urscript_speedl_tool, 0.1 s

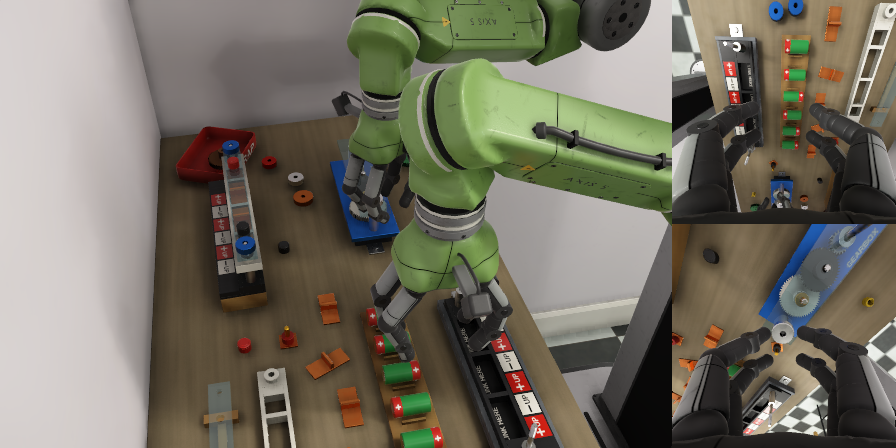R 49 592 722, 0 100 0, 70 0 71, 28, tips 18 -22 146, 18 22 146, -18 22 146, -18 -21 146. L 86 533 441, 0 100 0, -99 0 -17, 55, tips 18 36 146, 18 -36 146, -18 -36 147, -18 36 146. Base. Camera 683, -2 66 75, 100 3 0

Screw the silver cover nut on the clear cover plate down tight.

speedl(in_tool([0.007, 0.037, 0.002, -0.01, 0.01, -2.12]), a=5) # right
rq_move(198) # right
set_thumb([0.000, 0.000, 0.000]) # right
set_index([0.000, 0.000, 0.000]) # right
set_middle([0.000, 0.000, 0.000]) # right
set_ring([0.000, 0.000, 0.000]) # right
speedl(in_tool([0.000, 0.000, 0.000, 0.00, 0.00, 0.00]), a=5) # left
rq_move(142) # left
set_thumb([0.000, 0.000, 0.000]) # left
set_index([0.000, 0.000, 0.000]) # left
set_middle([0.000, 0.000, 0.000]) # left
set_ring([0.000, 0.000, 0.000]) # left
set_base([0.000, 0.000, 0.00])
